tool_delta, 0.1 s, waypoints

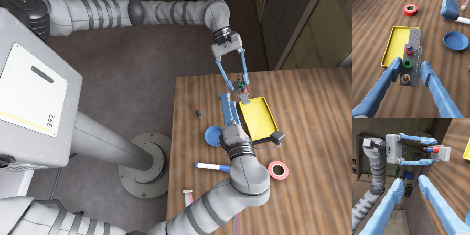R 69 516 257, -6 26 96, 43 88 -21, 30. L 121 585 364, 27 62 -73, -96 19 -19, 36. Camera 685, -17 91 38, 98 18 0

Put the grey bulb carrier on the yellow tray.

R482484481500500500500 L522462586495473478490
